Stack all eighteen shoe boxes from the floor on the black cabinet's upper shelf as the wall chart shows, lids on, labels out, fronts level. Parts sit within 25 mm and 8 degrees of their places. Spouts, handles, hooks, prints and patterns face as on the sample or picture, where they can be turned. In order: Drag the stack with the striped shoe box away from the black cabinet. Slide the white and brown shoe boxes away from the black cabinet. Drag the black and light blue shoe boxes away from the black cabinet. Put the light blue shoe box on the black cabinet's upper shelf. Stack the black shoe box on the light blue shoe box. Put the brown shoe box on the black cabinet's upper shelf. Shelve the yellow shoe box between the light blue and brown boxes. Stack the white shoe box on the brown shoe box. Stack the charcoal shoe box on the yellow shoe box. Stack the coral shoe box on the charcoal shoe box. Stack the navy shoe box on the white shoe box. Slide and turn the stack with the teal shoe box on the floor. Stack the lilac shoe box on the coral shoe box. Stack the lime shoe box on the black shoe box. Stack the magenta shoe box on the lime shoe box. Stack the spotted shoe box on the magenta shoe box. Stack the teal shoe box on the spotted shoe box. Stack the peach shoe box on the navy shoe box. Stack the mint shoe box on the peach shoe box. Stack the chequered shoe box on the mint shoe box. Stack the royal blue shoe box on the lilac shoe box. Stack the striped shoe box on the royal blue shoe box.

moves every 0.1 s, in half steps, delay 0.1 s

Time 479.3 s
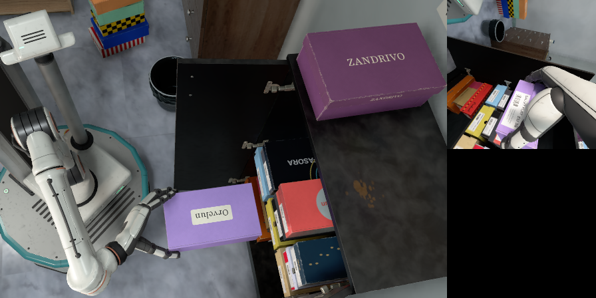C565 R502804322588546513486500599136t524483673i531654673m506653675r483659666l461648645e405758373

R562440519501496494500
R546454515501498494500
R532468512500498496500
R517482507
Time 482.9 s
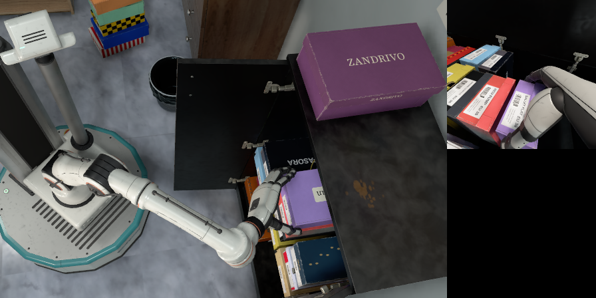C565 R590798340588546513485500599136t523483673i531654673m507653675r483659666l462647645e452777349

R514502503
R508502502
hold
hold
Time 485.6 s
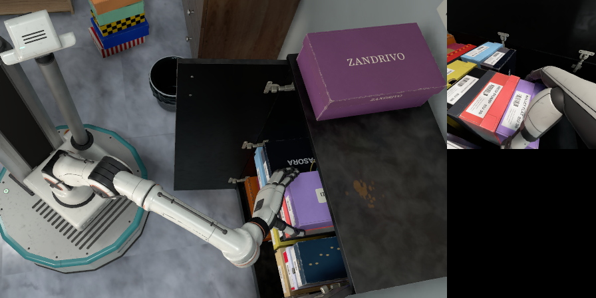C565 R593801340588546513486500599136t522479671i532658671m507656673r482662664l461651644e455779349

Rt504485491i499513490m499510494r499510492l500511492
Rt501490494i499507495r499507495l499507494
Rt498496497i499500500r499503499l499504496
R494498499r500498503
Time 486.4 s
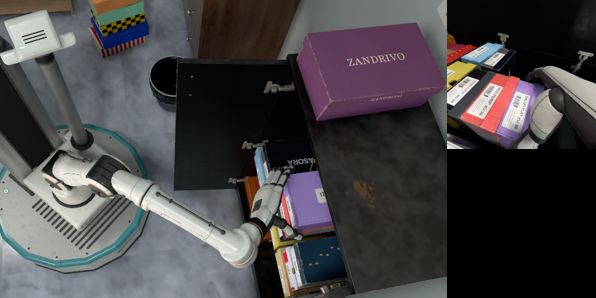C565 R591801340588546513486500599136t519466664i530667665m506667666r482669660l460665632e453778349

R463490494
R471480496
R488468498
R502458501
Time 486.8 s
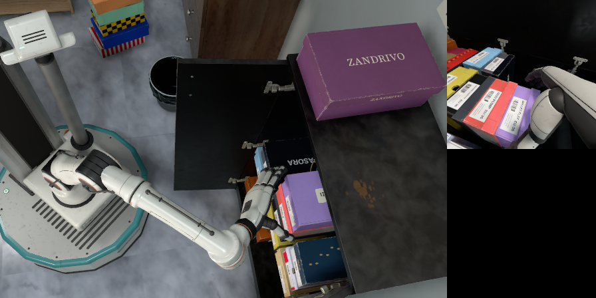C565 R584799338588545513486500599136t519467664i530667665m506667666r482668661l460664633e447773351

R510452503
R500454500
R479464496
R451476490
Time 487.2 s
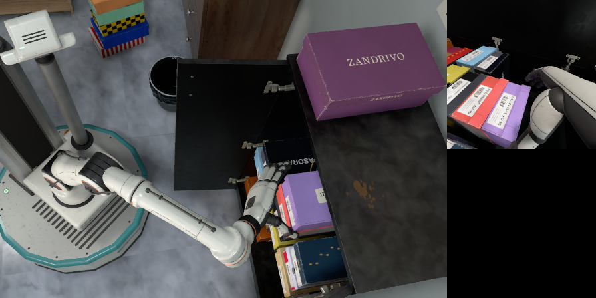C565 R585790338588546513485500599136t519467664i530667665m506667666r482668661l460664633e449775350

R424488485
R406494480
R399496481
R393500480
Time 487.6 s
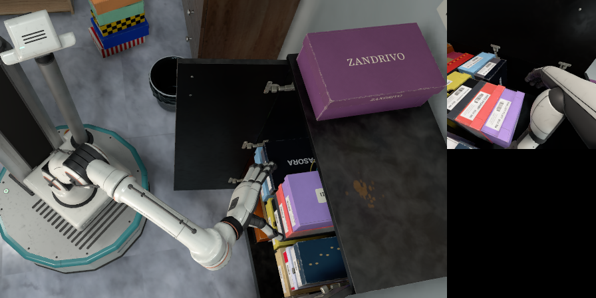C565 R571787335588545512486500599136t519467664i530667665m506667666r482668661l460664633e437768353

R392500482
R397500482
R406500485
R423500487
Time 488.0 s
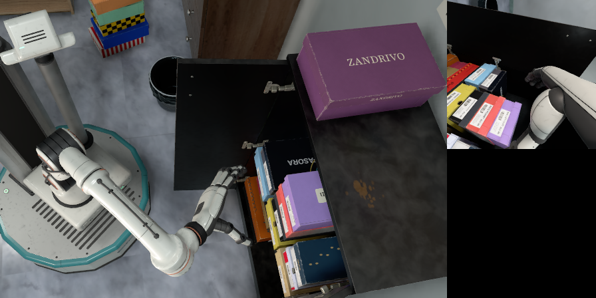C565 R548787331589544512486500599136t519467664i530667665m506667666r482668661l460664633e422761360

R444500491
R468500497
R488500498
hold
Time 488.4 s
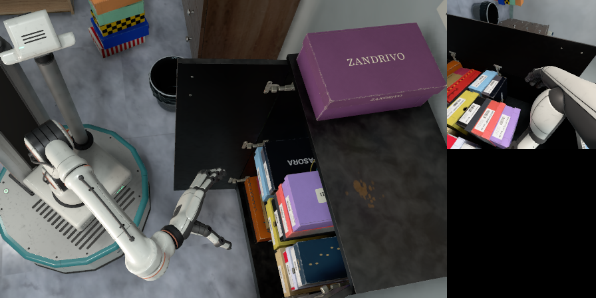C565 R535787330589545513486500599136t519467664i530667665m506667666r482668661l460664633e415759364

hold
R487512504500496500500t502498500i500501499m500501499r500501499l500501499
R471526508500494500500t502492497i500506494m500507494r500506494l498506494
R454544510500490500500t502493496i500507493m500508493r500507494l498507494
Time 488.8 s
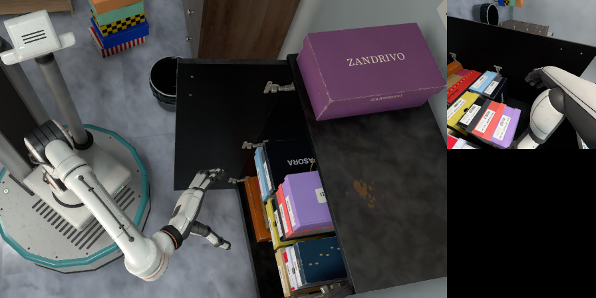C565 R534788330588546514485500599136t520466664i530667665m506667666r482668660l460665633e415759364

R442556512499486502500
R433566517499484502500t500498498
R428572521501484503500
R425576522501482503500
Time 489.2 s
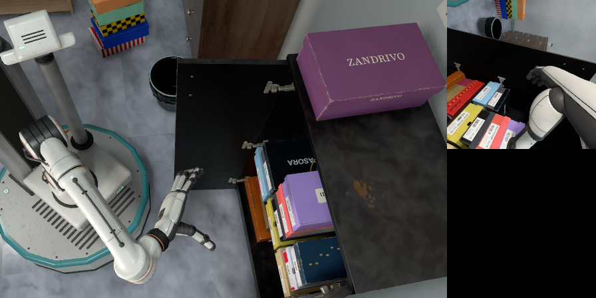C565 R522800333587545521476501597136t522458659i530674658m506675659r482675655l459670627e412759367

R426576520499482502500
R430578522500482504500
R431578525500484504500
R434582526500484504500
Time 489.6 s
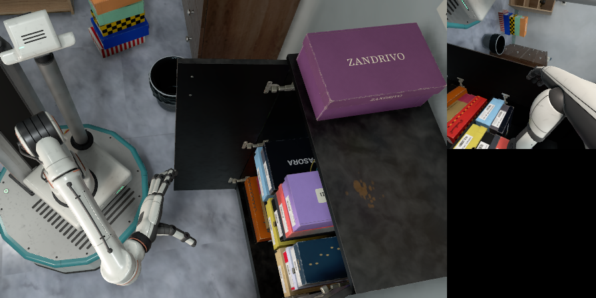C565 R506817338583546532464501593136t521457659i530674658m506675659r482675654l459670627e409758369

R437584526501486503500
R446590526501488503500
R457590527498490504500
R467586528498492504500
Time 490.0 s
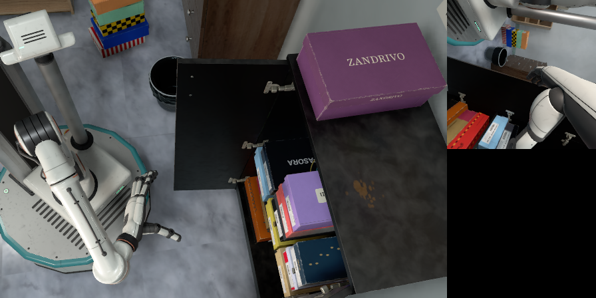C565 R493835344580545540455500589136t521457659i530674658m506675659r482675654l459670627e408758369

R475580525500496504500
R485564519
R493544514
R495522509498498504500
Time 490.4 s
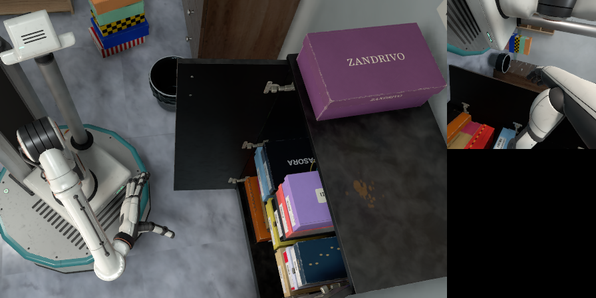C565 R487853350578546543452500588136t521457659i530674658m506675659r482675654l459670627e411759365

hold
hold
hold
R500500500 B497501502
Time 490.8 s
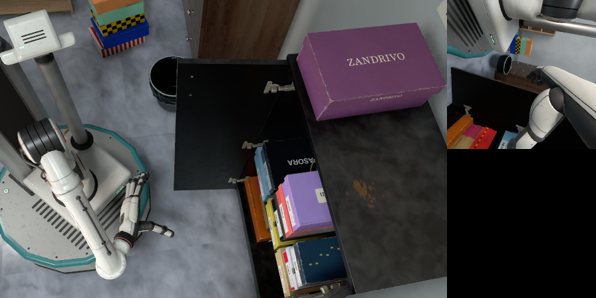C565 R487856351577547543451500587136t521457659i530674658m506675659r482675654l459670627e411759365

B490505509
B478510519
B466514529
B456518537
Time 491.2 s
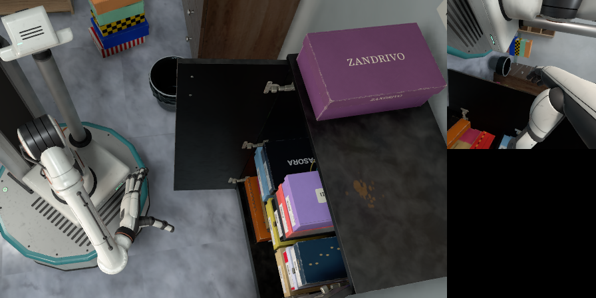C565 R486856358575547545449499586136t521457659i530674658m506675659r482675654l459670627e410759369

R499498502498502499500 B450521543
B444523548
B441524550
B442523551
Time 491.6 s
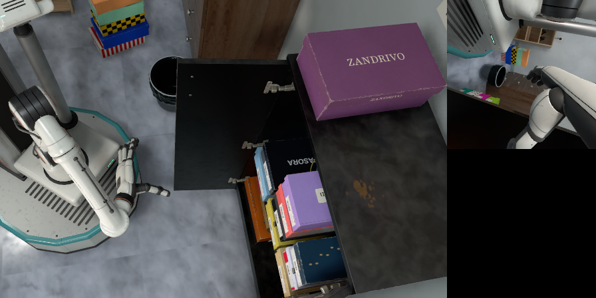C565 R476856390569548554438500579136t521457659i530674658m506675659r482675654l459670627e399759392

B443523550
B447521546
B454519540
B463515533
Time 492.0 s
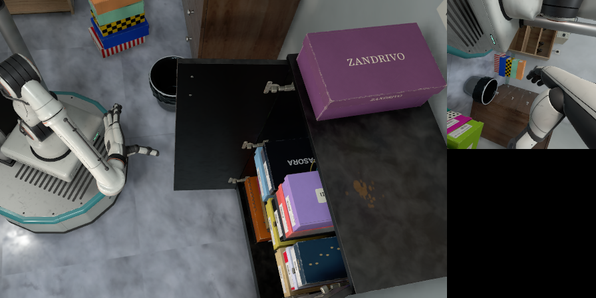C565 R460856425561548563428500569136t521457659i530674658m506675659r482675654l459670627e384759416

B473512524
R500500497 B485507513
hold
hold
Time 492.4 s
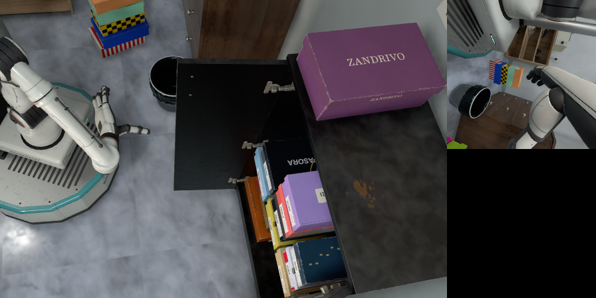C565 R450856442556548568423501564136t521457659i530674658m506675659r482675654l459670627e374759427

hold
hold
hold
R504516507500502500500
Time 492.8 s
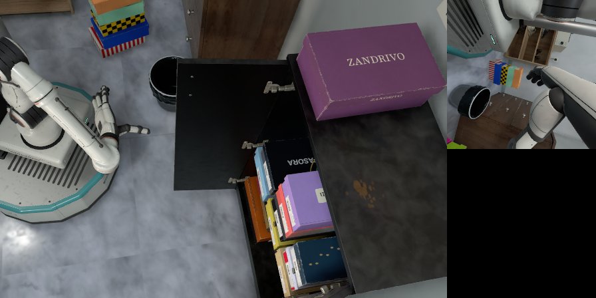C565 R450856441556548568423500563136t521457659i530674658m506675659r482675654l459670627e375759427

R509534513500504500500
R518554521500508500500
R529564528500512500500
R540574537500516500500
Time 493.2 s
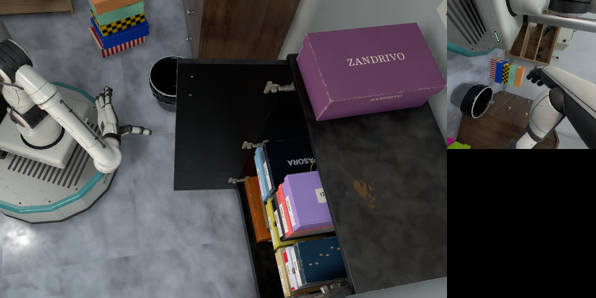C565 R453863444558547566425500566136t521457659i530674658m506675659r482675654l459670627e378760425

R549576539498520501500
R558576540498524501500
R565570539498526501500
R571564539498528501500
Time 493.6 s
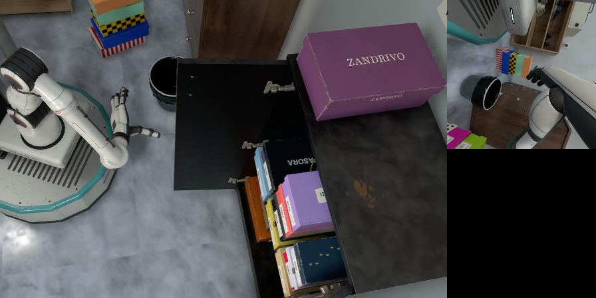C565 R464880452567547557435500576136t521457659i530674658m506675659r482675654l459670627e390763421

R576560540498530501500
R577558537500532500500
R578556536500534500500
R577552534500534500500
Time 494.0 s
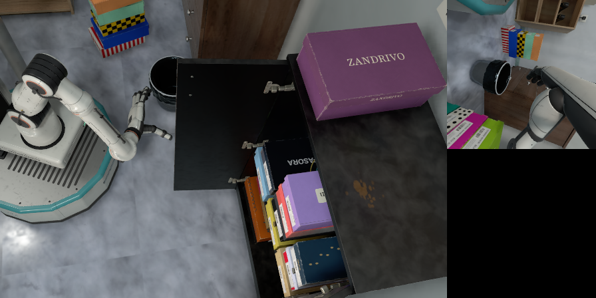C565 R481894460577549541453500588136t521457659i530674658m506675659r482675654l459670627e402768421

R571546531500534500500
R566542528502534499500
R561540525502534499500
R551538520500530500500
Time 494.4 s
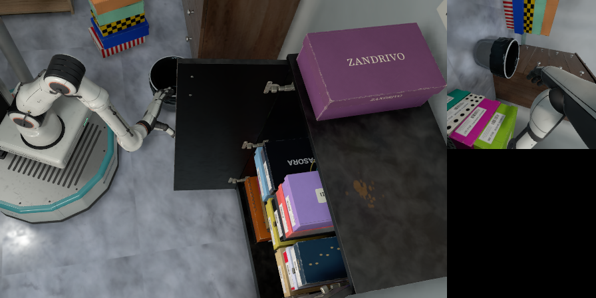C565 R498905466585550520477500597136t521457659i530674658m506675659r482675654l459670627e414774427

R547538515500524500500
R546536511502518499500
R548536506502512499500
R545534503500506497500
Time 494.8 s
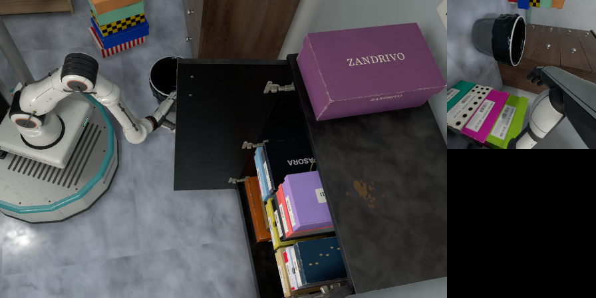C565 R509915468586551503497500600136t521457659i530674658m506675659r482675654l459670627e423780434

R541530502
R533522501502500499500
R521514500
R511506498
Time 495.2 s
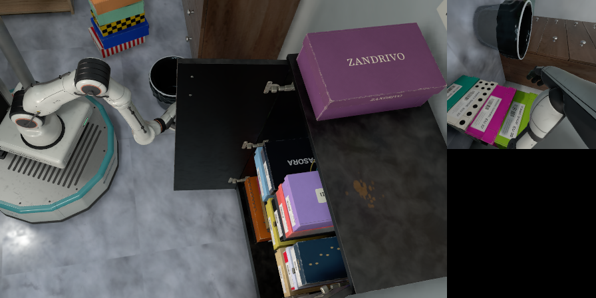C565 R517922469586550500499500600136t521457659i530674658m506675659r482675654l459670627e430788435

hold
R500496500
hold
R501498502
R510502502
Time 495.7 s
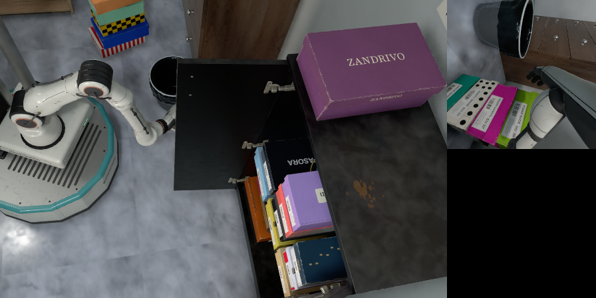C565 R519923469587550501499500600136t521457659i530674658m506675659r482675654l459670627e431789435

R518506503500502500500
R525504502
R527500501
R531498500
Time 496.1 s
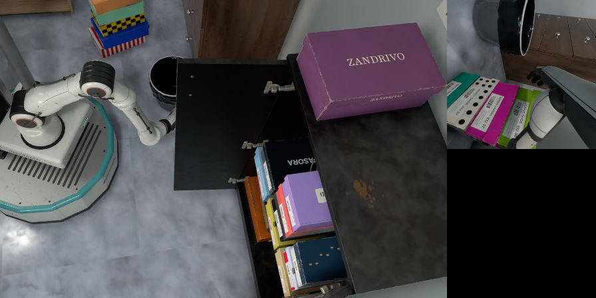C565 R523924469587550500500500600136t521457659i530674658m506675659r482675654l459670627e433791436

R531498500
R528498499
R523496499
R520496499
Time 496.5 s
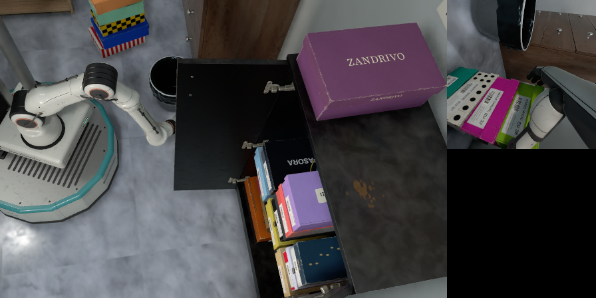C565 R530925469586550500500500600136t521457659i530674658m506675659r482675654l459670627e435793436

R518496500t500502502i500498502m500497503r500497503l501496504
R513498500t500506504i500492507m500492508r500495505l501494506
R508498501i500490508m500493506r500494505l501494506
R503498500t500504502i500495504m500494504r500494505l501496504
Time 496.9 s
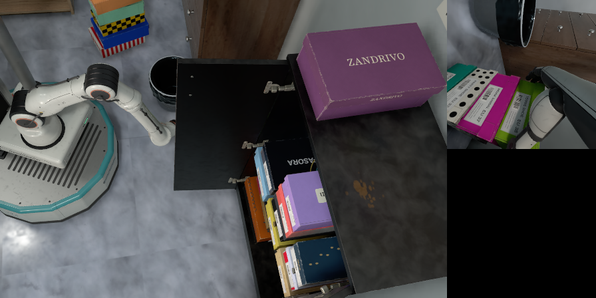C565 R534924469586550500500500600136t521461662i530669663m506670664r482672658l460665632e436794436

Rt500502501i500497503m500496503r500495504
R502496499t500502500r500500499l500499501
R504498499t500504502
R506498500t500505502i500497501m500498500r500499500
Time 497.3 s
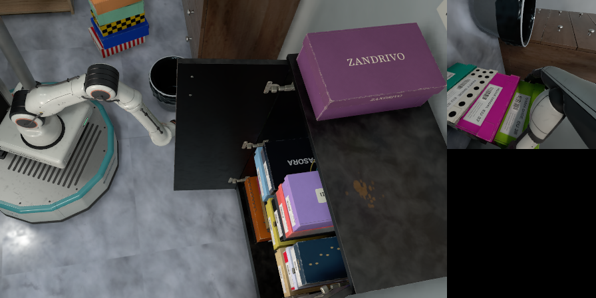C565 R534924469587550500500500600136t522465664i530665667m506665668r482668661l460661636e436795436

R507498499t500515506i500490503m500494501r500499501l500494504
R510496499t500521508i500488505m500493502r500498501
R510498499t500514505i500493503m500496501r500498501l500496503
R508498501t500509503m500497501r500497501l500498502
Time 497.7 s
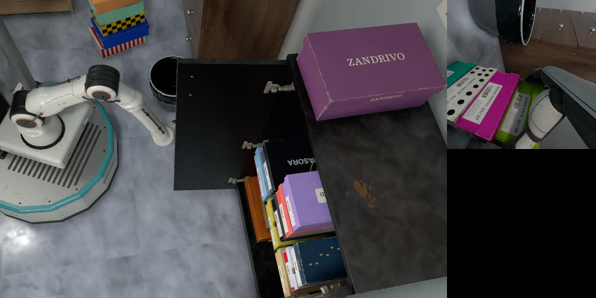C565 R536924469587550500500500600136t522472667i530661668m506661669r482668660l460656639e436795436

R506498500t500505501i500496502m500499501r500499501
R504498499t500502500i500498501l500499501
Rt499499500i500499501m500500501
Rt499497499m500501500
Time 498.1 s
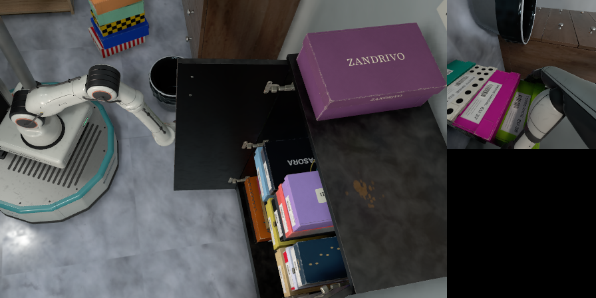C565 R537924470587550500500500600136t522473666i529662668m506662669r482669660l460655641e437796436

Rt499497499i500499501
Rt499500500i500497501m500499500r500497501
Rt500513505i500492503m500496501r500496502
Rt501527508i500485505m500492502r500495502
Rt502535509i500481506m500490502r500495502
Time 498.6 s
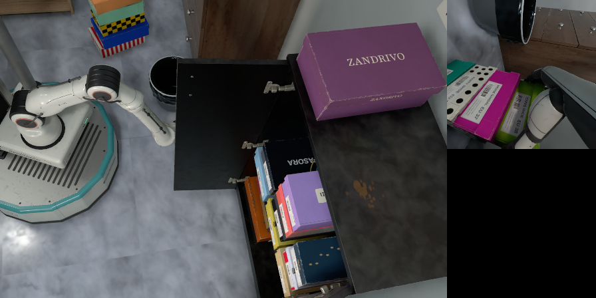C565 R537924469587550500500500600136t521471666i529660669m506660670r482667661l460655641e437796436

hold
Rt501534509i500480507m500489503l500498501
Rr500495502
hold
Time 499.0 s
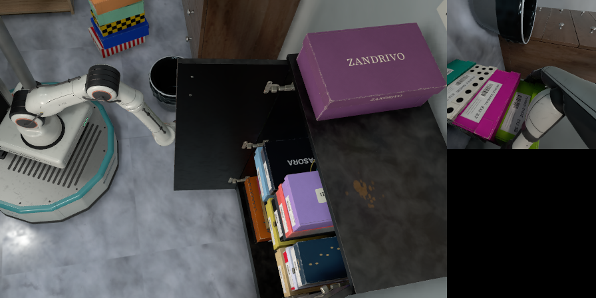C565 R537924469587550500500501600136t522474668i529659670m506659671r482666661l460653642e436796436

hold
R500494500
R500488500
R500478500
R500464500t497533507
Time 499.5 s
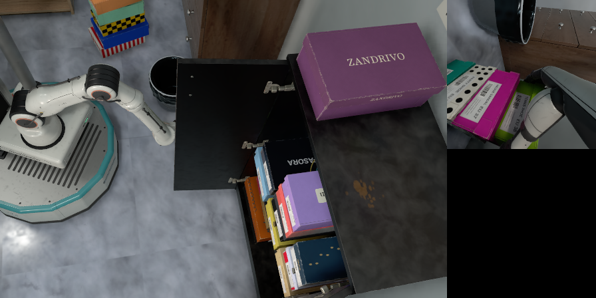C565 R537923469586551500500500600136t524474669i530659670m506659671r482665661l460653642e436795436

R500452500
R497442500
R489436496502498499500
R478432493500496497500
